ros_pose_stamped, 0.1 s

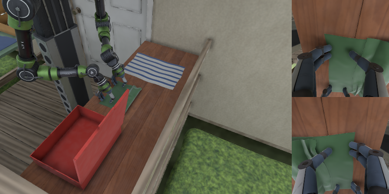R 312 -53 17, -2 -1 -100, -99 -17 2, 43, tips 0 -30 145, 12 30 147, -12 30 146. L 279 115 17, -2 0 -100, 99 17 -2, 44, tips 0 31 145, 12 -30 147, -12 -30 146. Base. Camera 987 -624 973, -37 57 -73, 82 57 4
right_pose: {position: {x: 0.3118, y: -0.0527, z: 0.0172}, orientation: {x: 0.765, y: -0.644, z: -0.005, w: 0.008}}
right_gripper: {position: 0.0427}
right_thumb: {thumb_x: 0.0000, thumb_y: -0.0300, thumb_z: 0.1451}
right_index: {index_x: 0.0115, index_y: 0.0300, index_z: 0.1466}
right_middle: {middle_x: -0.0115, middle_y: 0.0296, middle_z: 0.1465}
left_pose: {position: {x: 0.2790, y: 0.1147, z: 0.0171}, orientation: {x: -0.644, y: -0.765, z: 0.007, w: 0.009}}
left_gripper: {position: 0.0436}
left_thumb: {thumb_x: 0.0000, thumb_y: 0.0307, thumb_z: 0.1449}
left_index: {index_x: 0.0115, index_y: -0.0297, index_z: 0.1467}
left_middle: {middle_x: -0.0115, middle_y: -0.0303, middle_z: 0.1465}
base: {forward: 0.0000, left: 0.0000, turn_left: 0.000}

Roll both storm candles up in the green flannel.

right_pose: {position: {x: 0.3113, y: -0.0526, z: 0.0141}, orientation: {x: 0.765, y: -0.644, z: -0.006, w: 0.009}}
right_gripper: {position: 0.0434}
right_thumb: {thumb_x: 0.0000, thumb_y: -0.0307, thumb_z: 0.1455}
right_index: {index_x: 0.0115, index_y: 0.0304, index_z: 0.1465}
right_middle: {middle_x: -0.0115, middle_y: 0.0290, middle_z: 0.1467}
left_pose: {position: {x: 0.2790, y: 0.1146, z: 0.0139}, orientation: {x: -0.644, y: -0.765, z: 0.008, w: 0.009}}
left_gripper: {position: 0.0444}
left_thumb: {thumb_x: 0.0000, thumb_y: 0.0317, thumb_z: 0.1451}
left_index: {index_x: 0.0115, index_y: -0.0306, index_z: 0.1465}
left_middle: {middle_x: -0.0115, middle_y: -0.0308, middle_z: 0.1465}
